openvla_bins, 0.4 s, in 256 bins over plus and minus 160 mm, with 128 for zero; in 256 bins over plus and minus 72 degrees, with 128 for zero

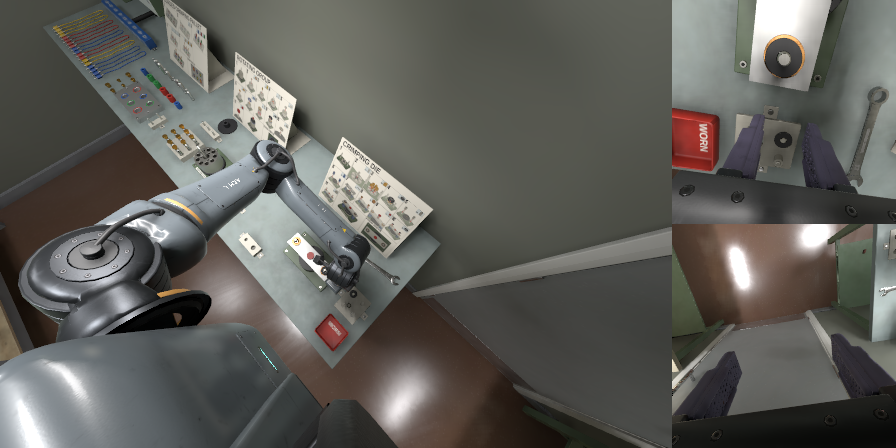R 495 371 199, 0 36 93, -71 -66 26, 94. L 17 205 799, 0 36 93, 71 -66 26, 41. Base. Head 45 69. Camera 931, 0 -36 -93

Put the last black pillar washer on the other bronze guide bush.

128 128 128 128 128 128 255 164 162 146 128 128 128 114 128 128 128 128 128
